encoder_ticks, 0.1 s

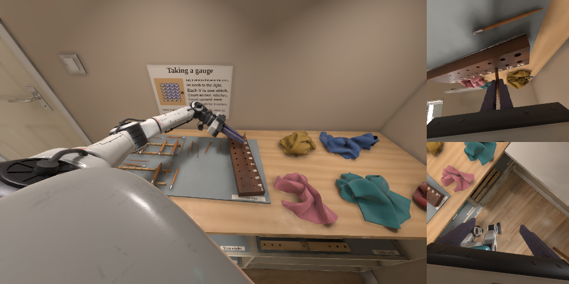R joints 6 114 34 134 -50 92 -109, 274 -280 331, 15 3 -99, -29 -95 -8, 128. L joints 48 52 -45 58 -57 66 98, 611 311 100, 41 -76 -50, 88 47 1, 9. Torso joints 387. Base. Head 42 41. Camera 132 57 544, 56 51 -66, 67 -74 0
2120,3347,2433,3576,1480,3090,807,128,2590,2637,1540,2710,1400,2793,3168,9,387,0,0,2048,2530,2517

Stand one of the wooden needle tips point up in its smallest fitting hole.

2120,3347,2433,3577,1480,3090,807,128,2584,2630,1541,2699,1401,2792,3155,20,387,0,0,2048,2529,2517
